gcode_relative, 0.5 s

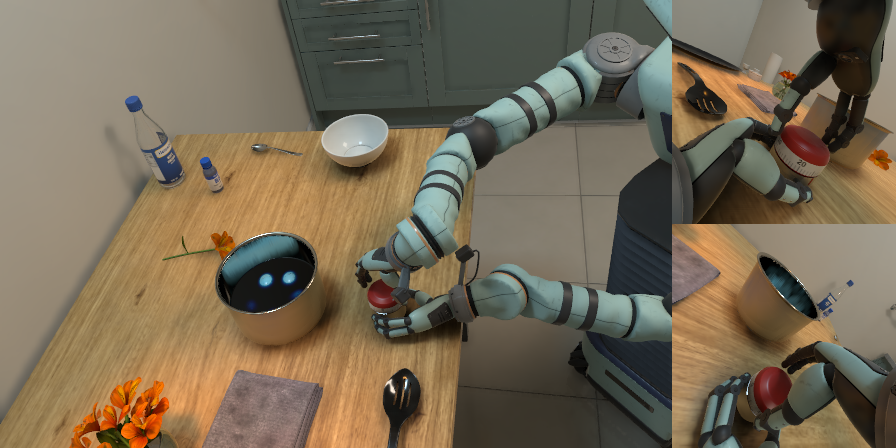R 729 -186 63, 0 0 -100, 31 -95 0, 67, tips 12 0 105, 17 79 105, 3 80 106. L 728 -184 18, 33 -90 -29, -94 -34 0, 56, tips 13 -3 105, 17 -72 105, 4 -72 105. Camera 1008 395 874, -26 -67 -70, -83 53 -19

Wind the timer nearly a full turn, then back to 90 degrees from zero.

T1 G91 G1 X-2.5 Y-0.5 Z2.0 A0.2 B0.0 C48.7 S67.2
T2 G91 G1 X0.2 Y-0.2 Z-0.1 A0.0 B0.0 C0.0 S41.0
